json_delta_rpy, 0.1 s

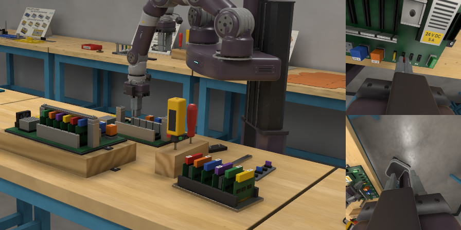R 156 -478 1128, 0 0 -100, -75 -66 0, 40. L 328 -147 914, 0 0 -100, 66 -75 0, 4. Base. Camera 624 1849 1415, -21 -95 -24, -98 21 4

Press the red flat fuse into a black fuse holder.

{"left": {"position": {"x": -0.4, "y": 0.7, "z": 0.1}, "grip": 0.00}}
